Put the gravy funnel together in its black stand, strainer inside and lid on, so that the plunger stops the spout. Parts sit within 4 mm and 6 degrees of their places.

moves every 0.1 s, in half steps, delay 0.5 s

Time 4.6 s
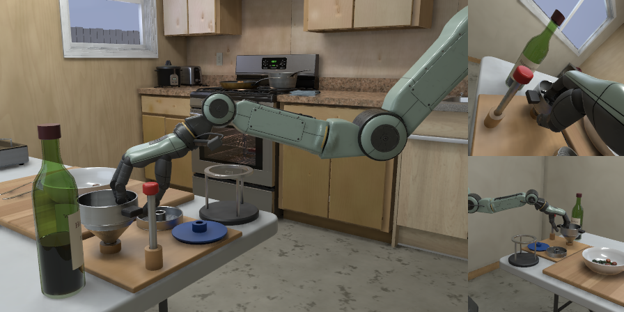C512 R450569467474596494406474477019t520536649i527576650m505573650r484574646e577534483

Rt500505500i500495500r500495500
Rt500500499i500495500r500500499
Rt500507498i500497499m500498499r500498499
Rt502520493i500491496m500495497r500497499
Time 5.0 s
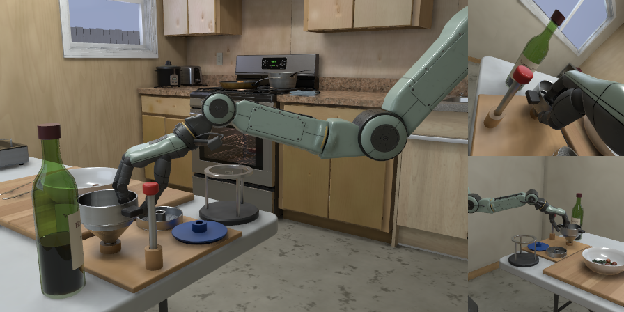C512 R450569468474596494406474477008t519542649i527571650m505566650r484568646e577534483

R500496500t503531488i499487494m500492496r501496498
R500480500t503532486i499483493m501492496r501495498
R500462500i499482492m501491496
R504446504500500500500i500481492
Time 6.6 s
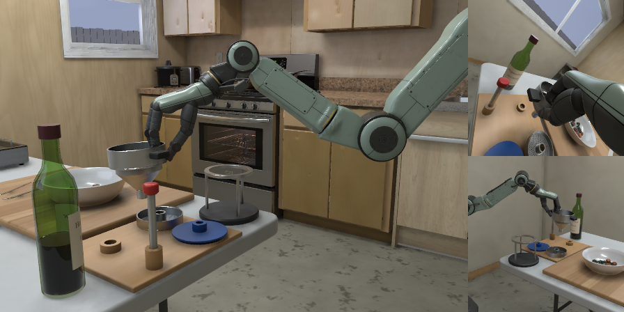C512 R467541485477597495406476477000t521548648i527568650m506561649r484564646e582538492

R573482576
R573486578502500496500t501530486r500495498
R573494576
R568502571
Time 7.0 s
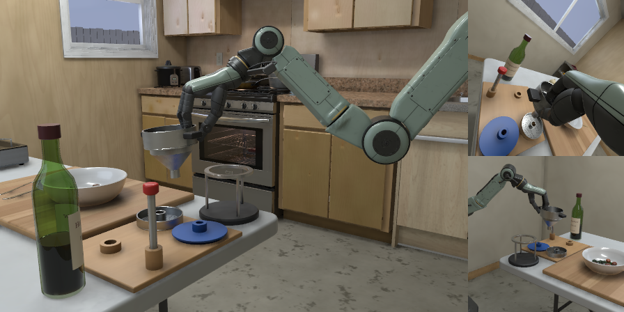C512 R483534502479598495405478478000t521548648i527568650m506561649r484564646e587540499

R559512562500500498500
R539520542
R521524522500500498500t500530487r501494497
R509516507
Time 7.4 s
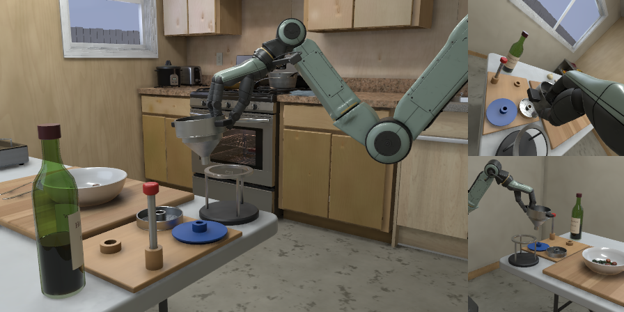C512 R497531516481598496405480477000t521548648i527568650m506561649r484564646e592542506

hold
R500498500502500500500
hold
hold
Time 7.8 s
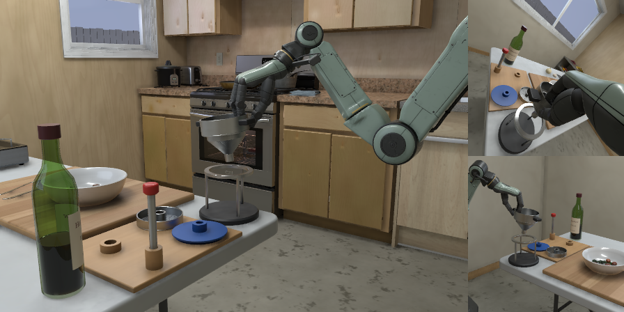C512 R510533529482598495405481477000t521548648i527568650m506561649r483564646e599544511

R502514498503500506500
R501534494507500509500
R503554494507500509500
R501566494
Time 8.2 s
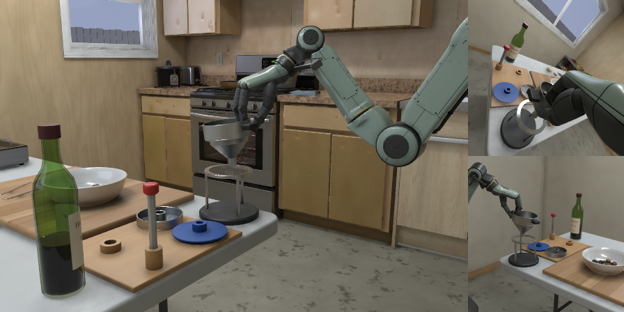C512 R511536530483598496404482477000t521548648i527568650m506561649r484564645e600544511

R502564498502498504500
R500552500
R500536500
R502524500
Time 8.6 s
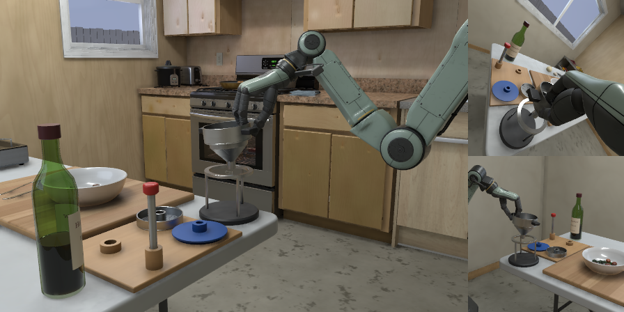C512 R511540530480598498405480476000t521548648i527568650m506561649r484564645e603547508

R502520500499502508500
R502522500498502514500t499523490i500486494m500494496r501497499
R502518502497500512500t499508497i500496498m500498499r500499500
R502510502497500506500t500501500i500501500m500501500r500501500
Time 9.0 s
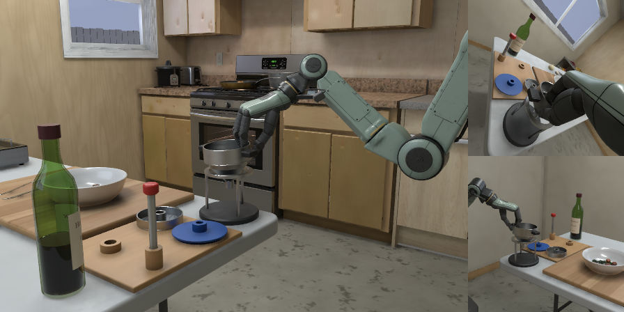C512 R511554529478597500406478475000t521548648i527568650m506561649r484563645e612551502

R500504502t500501500
Rt500500499i500502500m500501500r500501500
R498502500500500500500t500500499i500502500m500501500r500501500
Rt500498499i500504500m500504500r500504500
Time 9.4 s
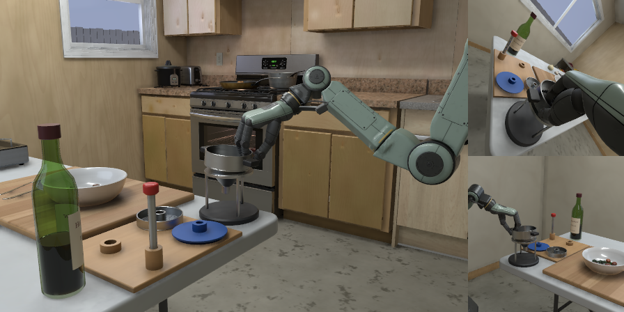C512 R511558529472596500407473476000t521547649i527567650m506560649r484562645e617553500

Rt499495499i500506500m500509500r500508500
Rt499495500i500504501m500509501
Ri500501500
Rm499504500r500503500
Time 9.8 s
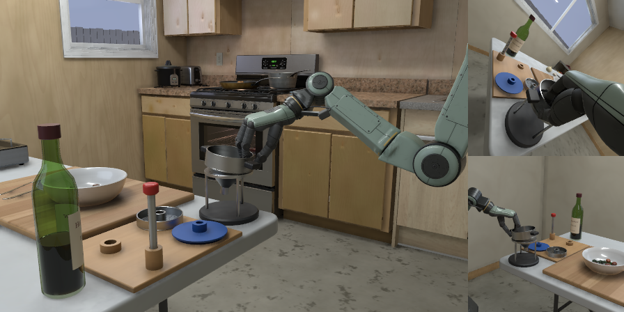C512 R511560529470595498408470476002t521544649i527569649m506562649r484564645e618554499

R502486500t499496500i500503500m499506500r500505500
R500470500t499493500i500508500m500509500r500508500
R498456498t500490500i500510500m500510500r500510500
R496448498500502498500m500507500r500508500
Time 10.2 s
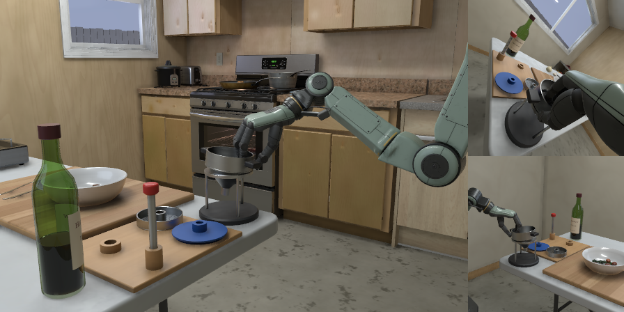C512 R511560529470595499408470476014t520540648i527574650m506570650r484572645e618554499

R485446494500504496500m500504500
R470454487500506496500
R445462480499508494500
R422470471499510492500
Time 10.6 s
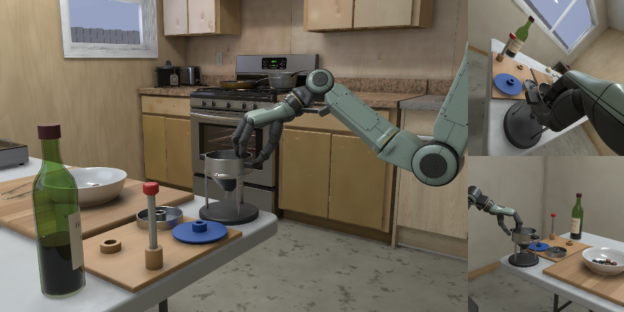C512 R511556529469595499408470476022t519536648i527577650m505577650r484577645e617553500

R409484464499512492500
R403496463499514492500
R403510463499514492500
R403522463499512492500
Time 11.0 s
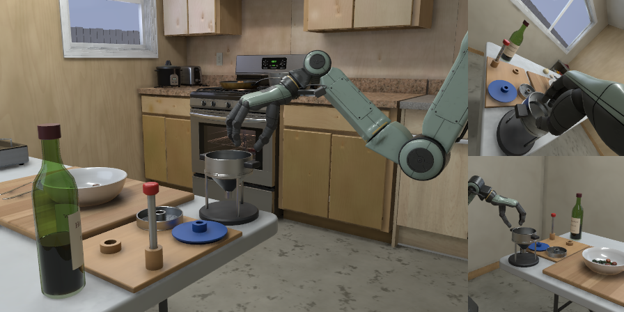C512 R506544527472596499406472480037t520528648i527584650m505584650r484585645e606549504

R405534465499512492500
R410544466499514492500
R420558469499514494500
R428572472499512494500
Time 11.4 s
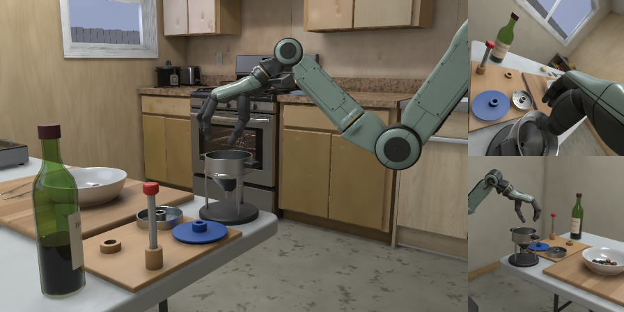C512 R489542521478598501403479488037t520528648i527584650m505584650r484585645e594544503

R443584478499512494500
R458590485499512494500
R475580491499510494500
R490558497500508496500
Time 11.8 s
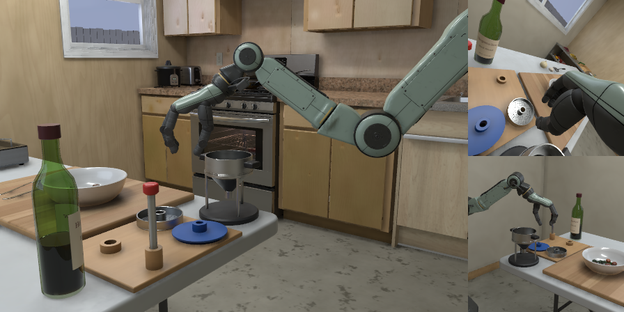C512 R466550512487599501401487499037t520528648i527584650m505584650r484585645e578534498

R498534500
R502514500500502502500
hold
hold
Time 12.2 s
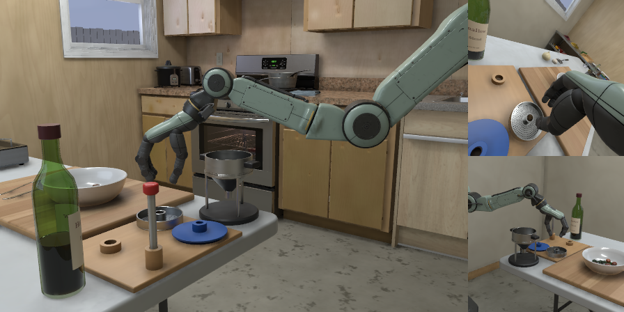C512 R455568507494600501401494508037t520528648i527584650m505584650r484585645e572529495

hold
R500514502
R500530502
R500540500
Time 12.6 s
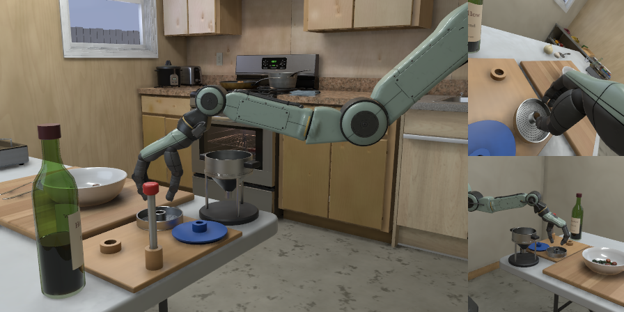C512 R454574507495600501401495511037t520528648i527584650m505584650r484585645e572529494

R500544500t500502500i500499500m500498500r500499500
R500538500t500505500i500496500m500495500r500495500
R500528500i500492500r500492500
R500516500t500504500i500496500m500495500r500495500
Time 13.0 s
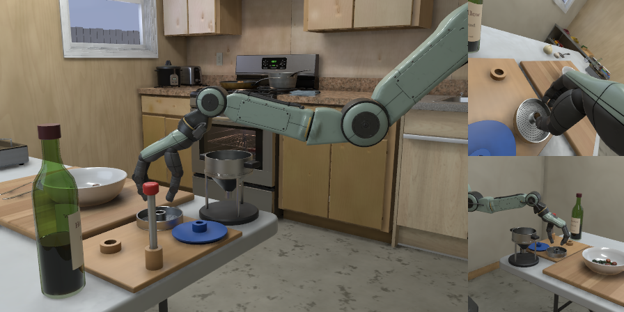C512 R454576507495600501401495511037t520528648i527584650m505584650r484585645e572530494

R500508500t500503500i500496500m500495500r500495500
R500502500t500503500i500496500m500495500
Rt500501500i500499500m500499500r500496500
Rt500509498i500497499m500499499r500497500
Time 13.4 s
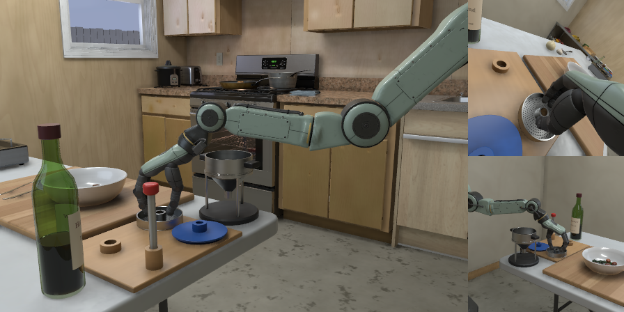C512 R454584507495600501401495511033t520530648i527583650m505582650r484583645e572530494

Rt501516496i500494498m500497498
Ri500493498m500496498
Rt500511497m500494498r500499500
R500496500m500493498r500498500
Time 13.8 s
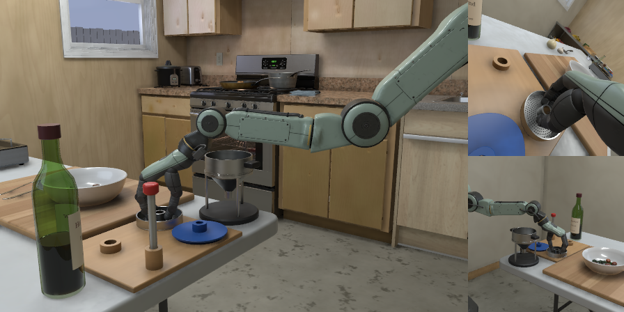C512 R454587507495600501401495511024t520534649i527576650m505577650r484576645e572530494

R500478500
R502454502
R504426504498500498500
R509408505t500512497m501494498
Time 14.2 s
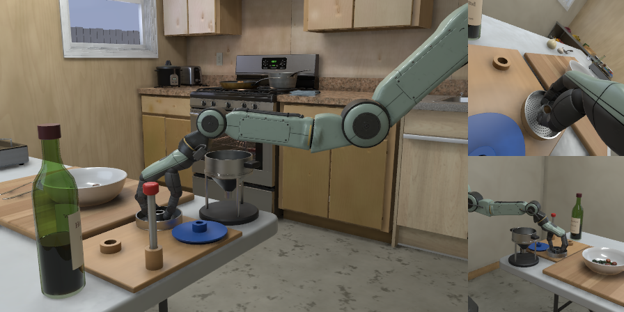C512 R454587507495600501401495511021t520537648i527576650m505578650r484573645e573530494

R513400509t500514496i499493498m501493498
R519402512500500496500t501516495i499492497
R528404517498500496500i500491497m501492497
R537408522
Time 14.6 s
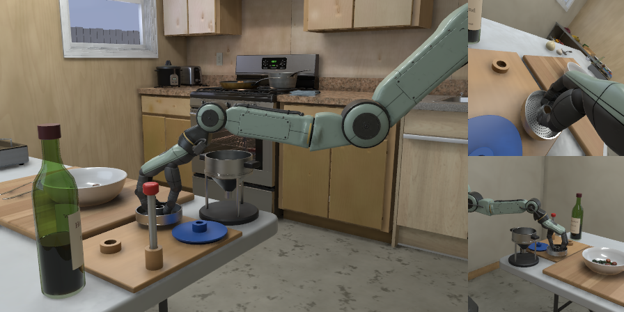C512 R455580507495600501401495511021t520537648i527575649m505577650r484571645e573530495

R549418527498500496500
R560426531
R569442538
R577460543498500496500
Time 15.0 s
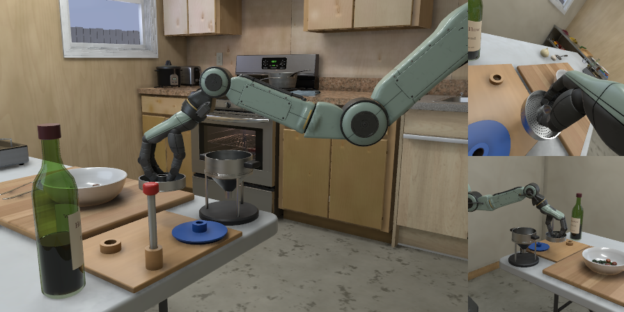C512 R458558509496600500401496511020t520537648i527575649m505577650r484571645e572529496

R584482545
R584498547498500496500
R577516542
R564528535
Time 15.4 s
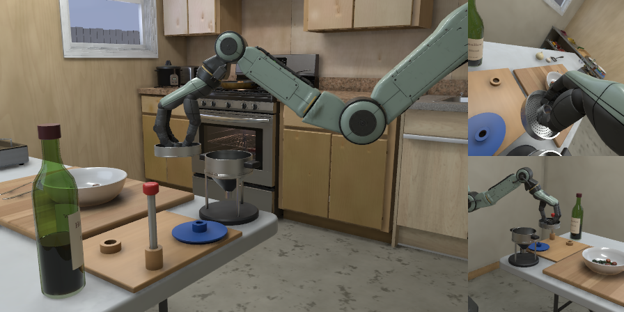C512 R470541515496600499401497511020t521537648i528574649m505577650r484571645e574530501

R543536523500500496500
R522534514
R509520507
R504506502500498498500
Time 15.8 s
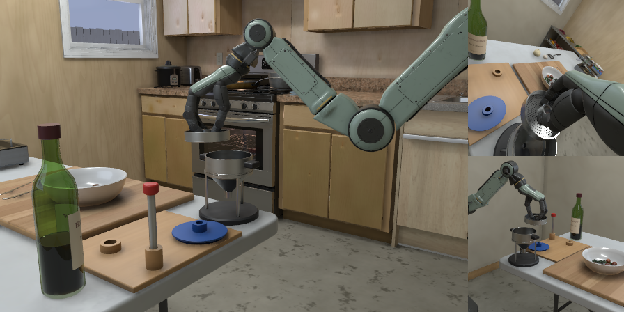C512 R486538524498600497401498512020t521537648i528574649m505577650r484571645e581535504

hold
hold
hold
R502504500
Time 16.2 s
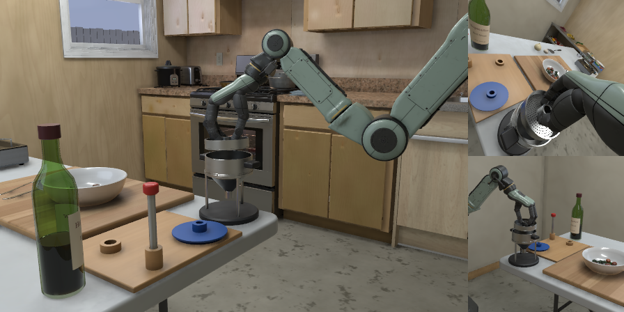C512 R496544529499600497401499512020t521537648i528574649m505577650r484571645e589540506

R504510500
R504516500
R502518500
R500524500502500500500
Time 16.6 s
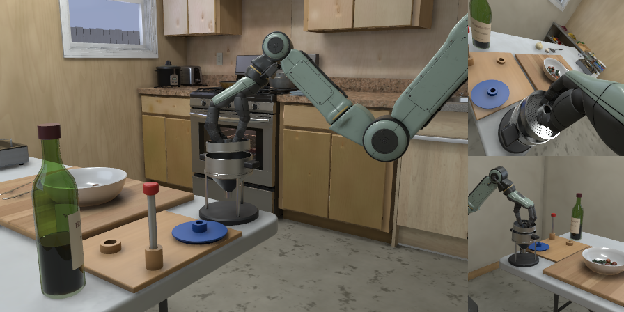C512 R496545529500600497401500511020t521537648i528574649m505577650r484571645e590540506

R500528498504500502500
R502532498507500505500
R502532498509500509500t500512497i499494499m500493498
R502528498t500504499i500498499m500498499
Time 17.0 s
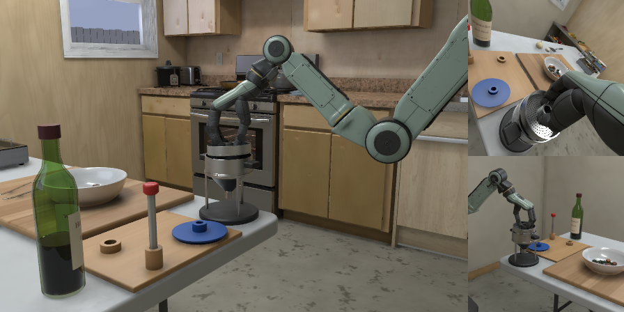C512 R497548529500600497401500511020t521537648i528574649m505577650r484571645e591541505

R502520500t500499500i500501500m500501500
Rr500501500
R500502500i500501500m500501500r500502500
Rt500499500i500501500m500501500r500502500
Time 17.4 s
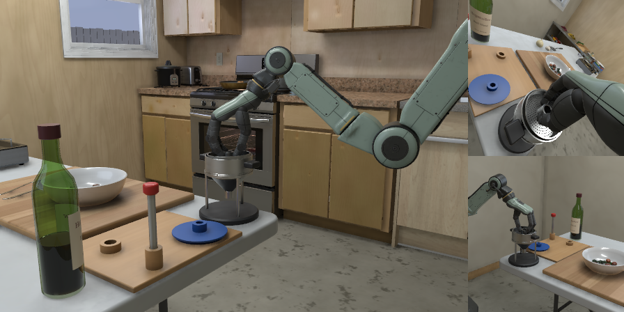C512 R497555529496600501401496511020t521537648i528575649m505577650r484571645e597545502

Rt500498500i500503500m500503500r500503500
Rt500497500
Rt500498500i500501500r500502500
R500498500i500501500r500505500
R500482500t499499500i499502500r500507500
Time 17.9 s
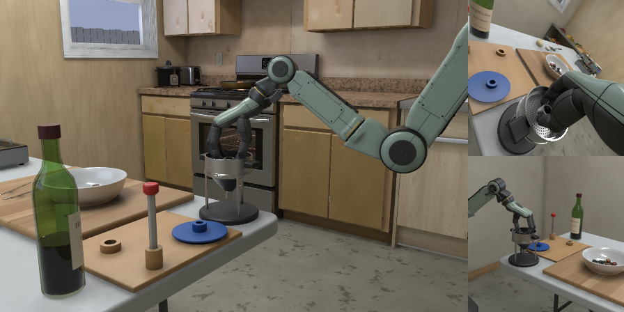C512 R497558529495600502401495511024t521535648i528576649m505579650r484573645e598546501

R500464500t499498500i499503500m500501499r500506500
R500450500t499494500i500506500m500504499r500507500
R498444496t500494501i500506501m500505500r500506500
R494450487
R489460475t500498500
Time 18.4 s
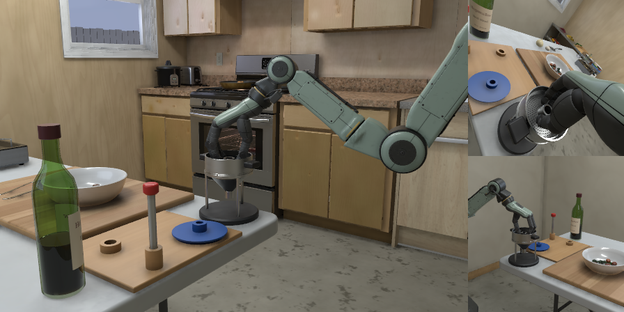C512 R497558529496600502401495511029t520533648i528579649m505582650r484578645e598546501

R483476458
R477492440498500498500
R472510427
R466526417500500498500
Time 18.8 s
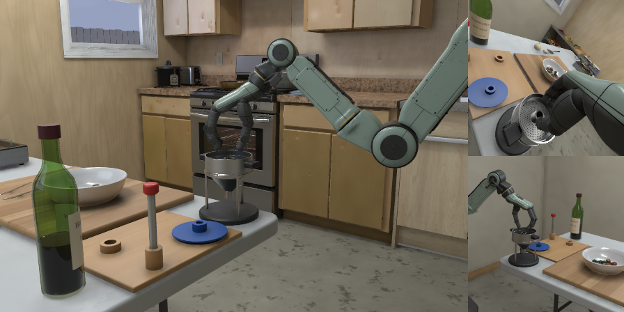C512 R496545528495600502401495511041t520526649i527586650m505586650r484587645e592543503

R466542415
R469552419
R472562427498500500500
R474570434
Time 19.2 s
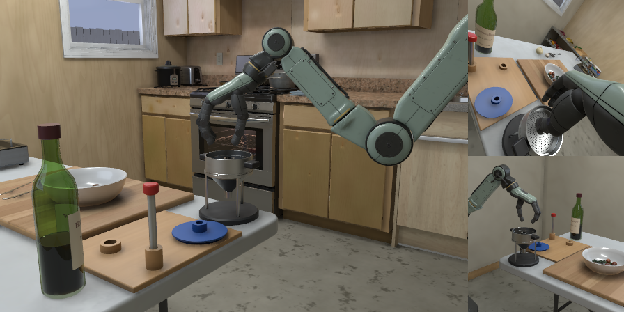C512 R491543515496600501401496511042t519526648i527586650m505587650r484587645e588541498

R478578446500500500500
R483580460500500500500
R491568475498500500500
R497548490
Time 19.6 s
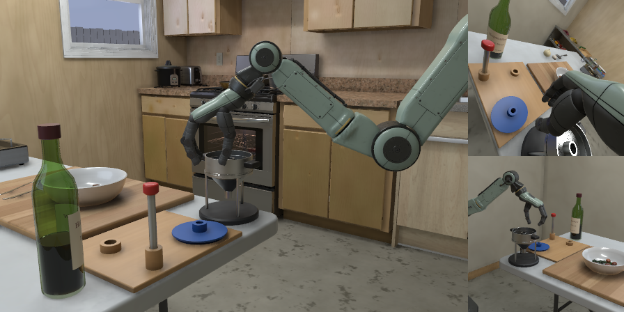C512 R485552499497600501401497511042t519526648i527586650m505587650r484587645e588542491

R500524500
R500508502
hold
R500500500
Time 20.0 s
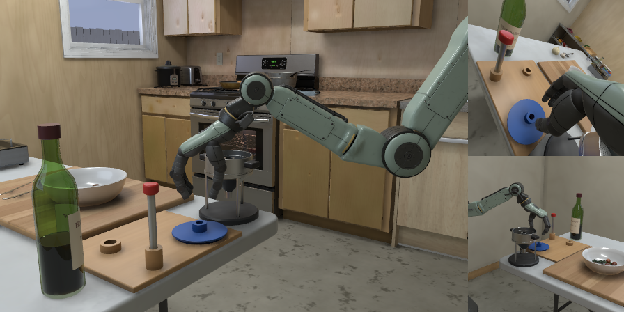C512 R480571488499600501401499511042t519526648i527586650m505587650r484587645e592545485

hold
hold
R500514500
R500530500
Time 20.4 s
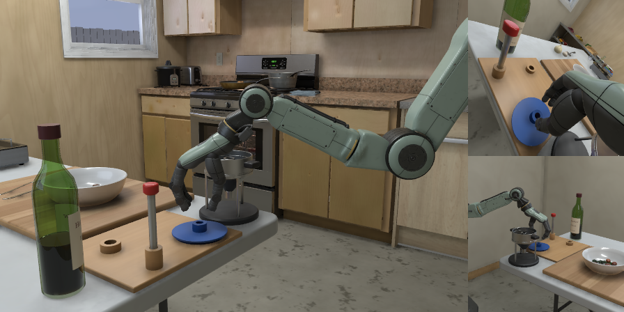C512 R480574488498600500401498511042t519526648i527586650m505587650r484587645e593545485

R502540502
R500542502t500502500i500497500m500498500r500498500
R500536500t500505500i500493500m500494500r500495500
R502528500t500508500m500491499r500492500
R500516500t500510500i500493499m500494499
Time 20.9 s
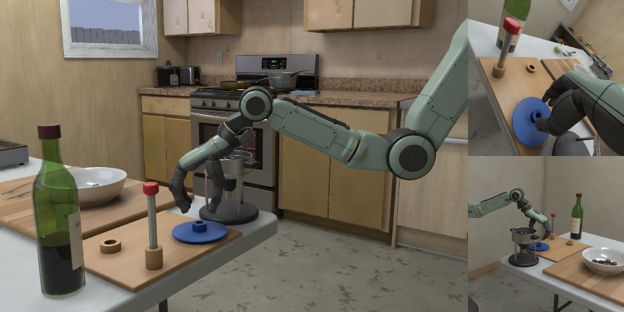C512 R480577488498600500401498511042t519526648i527586650m505587650r484587645e594546485

R500508500t500503500i500494500m500495500r500495500
R500504500i500497499m500499500r500494500
Rt501508498i500495499m500497499
Rt501515495i500492497m500496498
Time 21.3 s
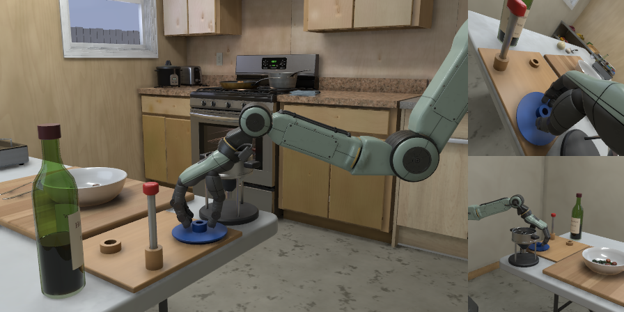C512 R480585488498600500401498511032t520530649i527581650m505581650r484582645e596547485

Rt502518495i500492497m500495498
Rt501518495i499490497m501493498r500499500
Rt501517496r500498500
R500498500
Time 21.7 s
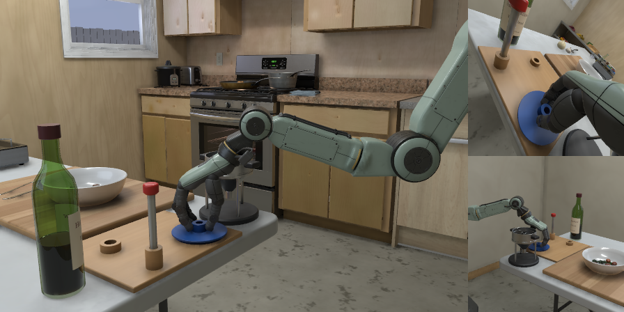C512 R480586488498600500401498511026t520533649i527577650m505579650r484575645e596547485

R500478500m500493498
R500450502502500502500t501513496i500492498m500494498
R502420504504500504500t501511497i500493498
R505400506504500504500
R505394509502500504500t500514497i500492498
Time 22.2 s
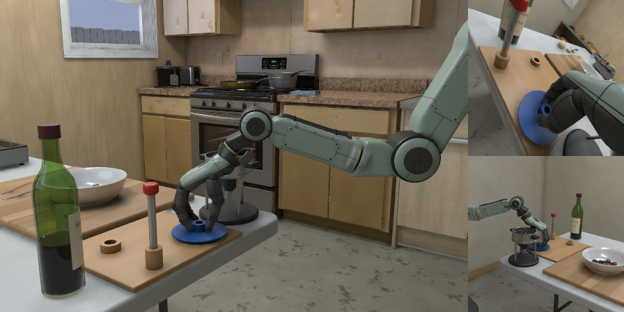C512 R480586488498600500401498511023t520535648i527576649m505579650r484573645e596547485

R506394515502500504500t500516496i499491498m500493498
R511396525504500504500i499490497
R514400533504500504500t501516495
R519408544504500502500
